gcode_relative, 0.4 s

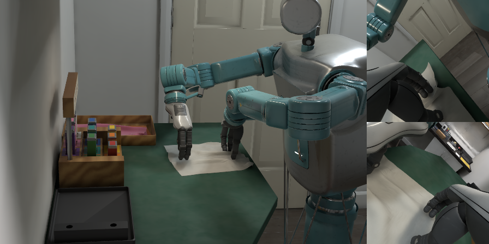R 545 91 828, 0 -1 -100, 2 100 -1, 50, tips 15 14 125, 21 79 125, 4 79 125. L 395 81 815, 0 -2 -100, -1 100 -2, 37, tips 15 -21 124, 21 -73 125, 4 -73 125. Base. Camera 853 1527 1416, -20 -93 -32, -98 20 4

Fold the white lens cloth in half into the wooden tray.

T1 G91 G1 X-0.2 Y0.0 Z-8.2 A0.3 B0.0 C1.6 S50.1
T2 G91 G1 X-0.1 Y0.8 Z-1.2 A-0.4 B-0.1 C-0.5 S36.9
